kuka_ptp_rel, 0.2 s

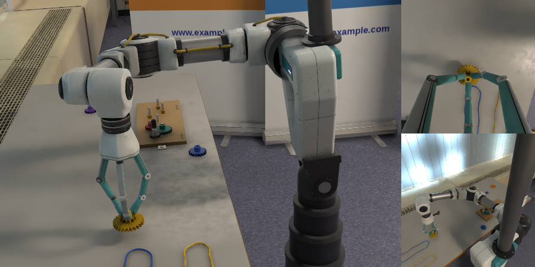R joints 94 0 -82 79 -93 98 106, 474 182 64, 0 0 -100, -89 45 0, 12, tips 0 -12 199, 11 7 198, -11 7 199. Torso joints 279. Base. Camera 333 1206 720, -3 -91 -42, -100 5 -5

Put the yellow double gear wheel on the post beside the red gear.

PTP_REL {A1 0.00, A2 0.02, A3 0.01, A4 0.05, A5 0.00, A6 0.00, A7 0.03}
GRIP(0.0)
SET_thumb({thumb_x 0.0, thumb_y 1.1, thumb_z -1.1})
SET_index({index_x -3.1, index_y -2.1, index_z -2.0})
SET_middle({middle_x 3.2, middle_y -1.9, middle_z -2.0})
